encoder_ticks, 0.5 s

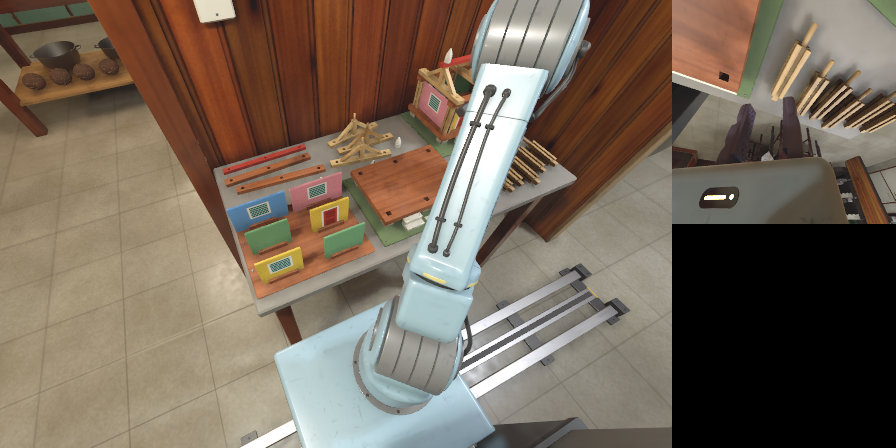R joints 44 36 -14 92 -7 63 62, 383 -441 95, 0 0 -100, 63 -78 0, 34. Torso joints 421. Base. Camera 6 154 611, 53 -24 -81, -42 -91 0
2553,2459,1886,3093,1972,2761,2755,34,421,0,0,2048

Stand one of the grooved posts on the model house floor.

2502,2554,1801,3031,2073,2749,3094,31,422,0,0,2048
